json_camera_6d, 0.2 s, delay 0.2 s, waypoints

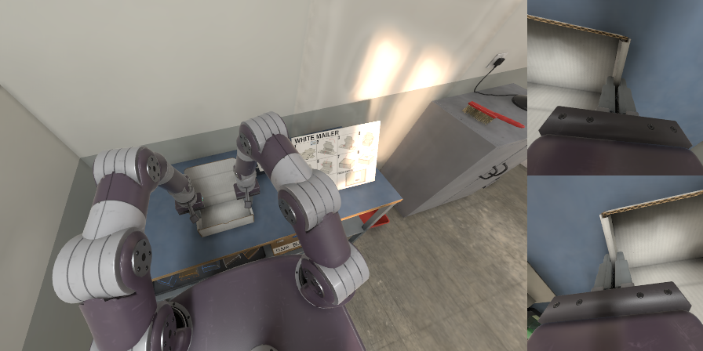R -67 110 873, -1 59 81, -95 24 -18, 9. L -276 163 833, -1 60 80, -95 24 -18, 9. Base. Head -18 53. Camera 835, 0 -60 -80
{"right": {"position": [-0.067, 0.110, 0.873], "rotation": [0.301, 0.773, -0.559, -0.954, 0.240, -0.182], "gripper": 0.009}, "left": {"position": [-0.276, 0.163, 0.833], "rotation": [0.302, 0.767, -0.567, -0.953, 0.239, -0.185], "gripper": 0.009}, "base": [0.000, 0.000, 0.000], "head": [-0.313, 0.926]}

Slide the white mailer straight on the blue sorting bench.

{"right": {"position": [-0.065, 0.112, 0.872], "rotation": [0.300, 0.768, -0.567, -0.954, 0.237, -0.184], "gripper": 0.030}, "left": {"position": [-0.273, 0.162, 0.833], "rotation": [0.301, 0.770, -0.563, -0.954, 0.243, -0.176], "gripper": 0.030}, "base": [0.000, 0.000, 0.000], "head": [-0.309, 0.927]}
